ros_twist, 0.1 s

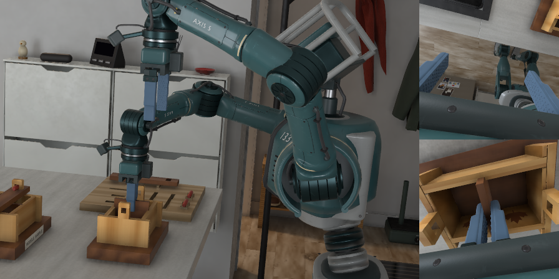R 484 32 1013, 0 0 -100, 0 -100 0, 7. L 378 335 1313, 0 0 -100, 0 -100 0, 110. Base. Camera 124 1651 1545, 11 -97 -21, -99 -12 7

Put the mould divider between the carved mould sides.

right_twist: {linear: {x: -0.001, y: -0.005, z: -0.061}, angular: {x: 0.00, y: 0.00, z: 0.00}}
right_gripper: {position: 0.000}
left_twist: {linear: {x: 0.000, y: 0.000, z: 0.000}, angular: {x: 0.00, y: 0.00, z: 0.00}}
left_gripper: {position: 0.110}
cmd_vel: {linear: {x: 0.000, y: 0.000}, angular: {z: 0.00}}
